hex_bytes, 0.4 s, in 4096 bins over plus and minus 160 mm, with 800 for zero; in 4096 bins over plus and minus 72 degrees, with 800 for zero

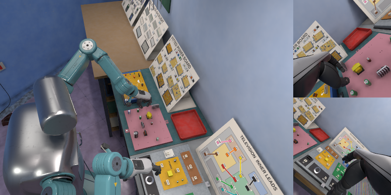R 5 796 296, 0 100 0, 96 0 28, 96, tips 15 -12 123, 21 106 124, 4 106 125. L 21 989 771, 4 100 2, -95 5 -32, 10, tips 15 -29 124, 15 -64 125, 7 -44 74. Base. Camera 1916, 3 76 65, 100 -3 0

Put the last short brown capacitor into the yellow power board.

8008008008008008000008008008008008008008008008009F07A48067F982AB83E3F800800800800800800800800800800800800
